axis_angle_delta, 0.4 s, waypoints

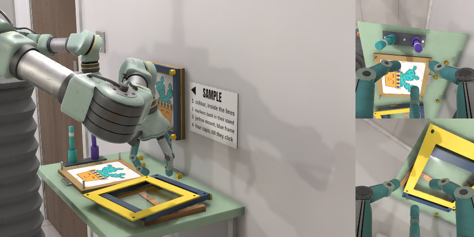R 445 -265 139, 24 1 -97, -5 100 -1, 58, tips 0 -37 146, 32 19 147, -32 19 147. L 473 254 166, 4 -1 -100, 80 59 3, 56, tips 0 36 147, 31 -18 147, -31 -18 147. Base. Camera -121 -1350 545, 48 85 -23, 87 -50 -1

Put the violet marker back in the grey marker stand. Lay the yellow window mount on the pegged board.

right position: 0.4 0.5 -3.3; rotation: -0.08 0.83 0.56 9.2; gripper: 5.7; thumb: 0.0 -0.1 0.0; index: 0.0 0.0 0.0; middle: 0.0 0.0 0.0
left position: -2.8 -16.8 -2.0; rotation: -0.08 -0.27 0.96 29.6; gripper: 5.8; thumb: 0.0 0.1 0.0; index: 0.1 -0.1 0.0; middle: -0.1 -0.1 0.0
base: 0.0 0.0 0.0
